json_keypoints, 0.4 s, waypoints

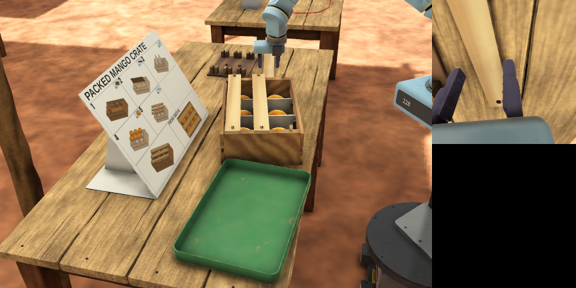R 388 -485 38, -7 -15 -99, -91 41 0, 50. Camera 1093 902 708, -27 -80 -54, -94 35 -4
{"arm": {"points": [396.5, -466.1, 156.6, 420.0, -498.9, 38.3, 356.1, -470.4, 38.4]}}

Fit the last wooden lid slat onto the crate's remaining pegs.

{"arm": {"points": [402.5, -468.7, 133.2, 424.2, -502.6, 14.9, 361.9, -470.9, 15.0]}}
